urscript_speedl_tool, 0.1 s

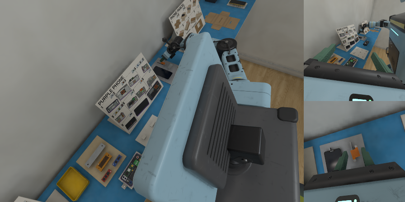R 3 859 860, -45 85 27, 57 4 82, 41. L -186 572 -138, 8 16 98, 98 15 -11, 110. Base. Camera 1760, -9 87 49, 100 10 0

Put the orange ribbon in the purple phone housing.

speedl(in_tool([0.003, 0.012, 0.000, -0.30, -0.15, 0.51]), a=5) # right
rq_move(159) # right
speedl(in_tool([0.000, 0.000, 0.000, 0.00, 0.00, 0.00]), a=5) # left
rq_move(0) # left
set_base([0.000, 0.000, 0.00])
